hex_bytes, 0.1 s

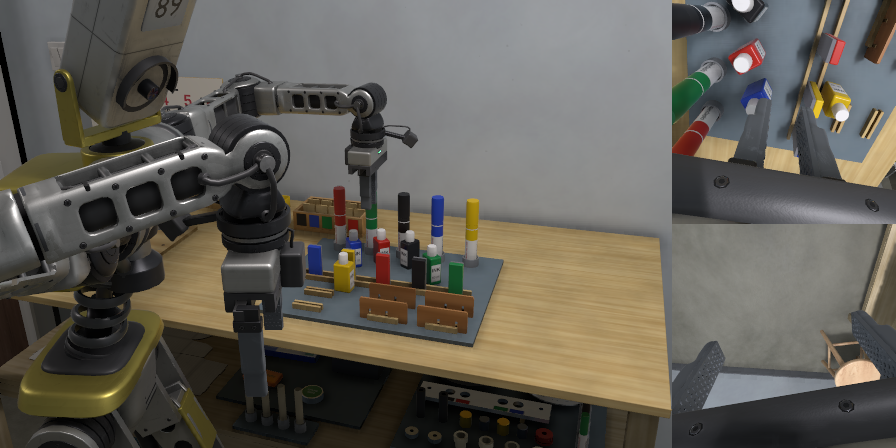R -86 397 629, 0 100 0, 6 0 100, 110. L 49 527 1385, 0 100 0, -36 0 -93, 23. Base. Camera 1524, -1 38 92, 100 4 0

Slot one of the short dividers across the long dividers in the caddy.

8008008008008008000008978EB83B800800800CA5800800800
